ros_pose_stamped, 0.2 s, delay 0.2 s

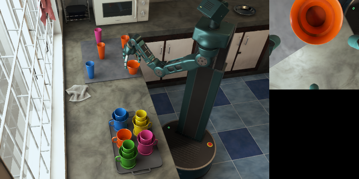R 34 -540 154, 0 -1 -100, 41 91 -1, 119, tips 0 -68 152, 59 34 152, -58 34 153. Base. Camera 1410 218 1375, -64 -33 -69, -47 88 1
pose: {position: {x: 0.0339, y: -0.5395, z: 0.1535}, orientation: {x: -0.211, y: -0.978, z: 0.003, w: 0.001}}
gripper: {position: 0.1192}
thumb: {thumb_x: 0.0000, thumb_y: -0.0681, thumb_z: 0.1525}
index: {index_x: 0.0589, index_y: 0.0340, index_z: 0.1524}
middle: {middle_x: -0.0585, middle_y: 0.0338, middle_z: 0.1526}
base: {forward: 0.0000, left: 0.0000, turn_left: 0.000}

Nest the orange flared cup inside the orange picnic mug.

pose: {position: {x: -0.0244, y: -0.5387, z: 0.1379}, orientation: {x: -0.265, y: -0.964, z: -0.001, w: 0.004}}
gripper: {position: 0.1194}
thumb: {thumb_x: 0.0000, thumb_y: -0.0673, thumb_z: 0.1523}
index: {index_x: 0.0595, index_y: 0.0338, index_z: 0.1524}
middle: {middle_x: -0.0584, middle_y: 0.0334, middle_z: 0.1524}
